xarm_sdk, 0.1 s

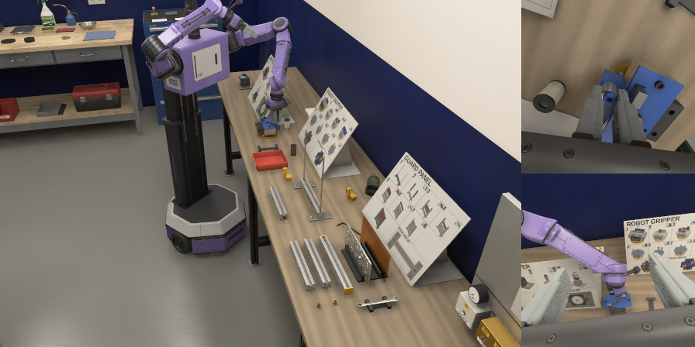R 388 48 560, 47 67 -57, 82 -57 0, 94. L 454 153 86, 0 0 -100, -43 -90 0, 17. Base. Camera 1741 -1558 1138, -53 65 -54, 78 63 -2
right.set_servo_cartesian([388.0, 48.0, 559.8, -179.8, -55.1, 54.8])
right.set_gripper_position(850)
left.set_servo_cartesian([454.1, 152.6, 86.1, -179.9, -0.1, -25.6])
left.set_gripper_position(150)
base.move(0.0, 0.0, 0.0)

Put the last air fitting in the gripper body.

right.set_servo_cartesian([388.7, 48.3, 559.7, -179.8, -55.0, 54.8])
left.set_servo_cartesian([456.0, 154.8, 84.9, -179.9, -0.1, -50.1])
left.set_gripper_position(0)
base.move(-0.1, 0.0, 0.0)
